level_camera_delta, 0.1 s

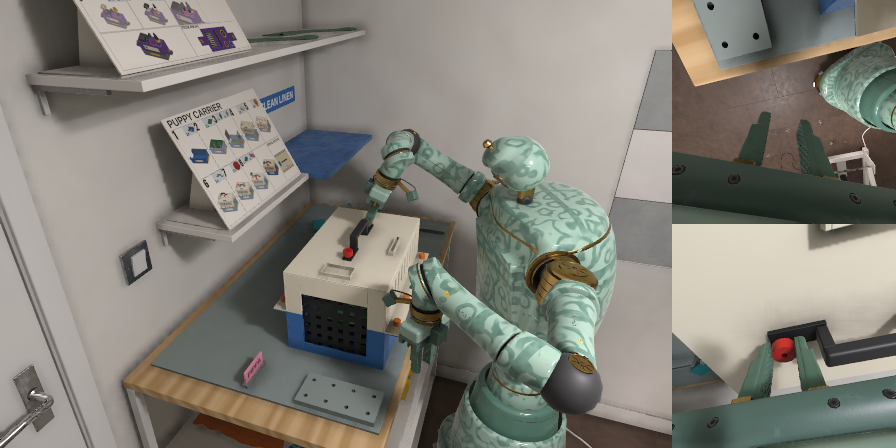R 86 572 1166, -33 94 11, -33 0 -94, 25. L 175 708 744, 0 100 -2, 73 2 68, 30. Base. Camera 1728, -1 45 89, 100 1 0

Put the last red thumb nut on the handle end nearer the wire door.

R499499499500500500510 L500500500 B500500500
